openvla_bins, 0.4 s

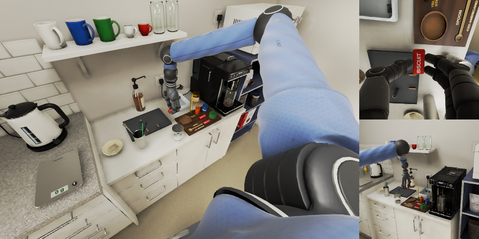R -50 -71 952, 0 72 69, 55 58 -60, 23, tips 0 -24 176, 15 21 178, -15 22 178. Base. Head -34 44. Camera 743, 0 -72 -69

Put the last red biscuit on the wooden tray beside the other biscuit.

215 141 132 128 128 128 14 128 128 128 128 128 128 128 128 128 128 128 128 128 128
